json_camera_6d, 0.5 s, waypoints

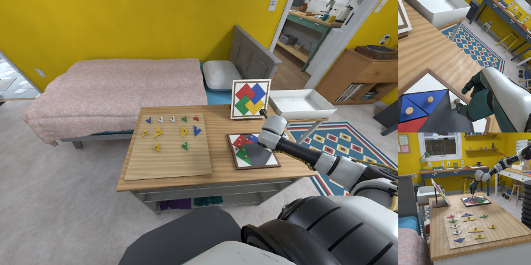R 389 58 725, -7 59 81, 97 -15 19, 11, tips 15 29 125, 15 66 126, 7 44 74, -10 40 66, -22 39 60. Base. Camera 636, 2 -65 -76
{"arm": {"position": [0.389, 0.058, 0.725], "rotation": [-0.231, -0.796, 0.560, 0.970, -0.147, 0.192], "gripper": 0.011, "thumb": [0.015, 0.029, 0.125], "index": [0.015, 0.066, 0.126], "middle": [0.007, 0.044, 0.074], "ring": [-0.010, 0.040, 0.066], "little": [-0.022, 0.039, 0.060]}, "base": [0.000, 0.000, 0.000]}

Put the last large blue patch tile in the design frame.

{"arm": {"position": [0.217, 0.006, 0.746], "rotation": [-0.503, -0.720, 0.479, 0.860, -0.361, 0.361], "gripper": 0.011, "thumb": [0.015, 0.028, 0.125], "index": [0.015, 0.066, 0.126], "middle": [0.007, 0.044, 0.074], "ring": [-0.010, 0.040, 0.065], "little": [-0.021, 0.039, 0.060]}, "base": [0.000, 0.000, 0.000]}
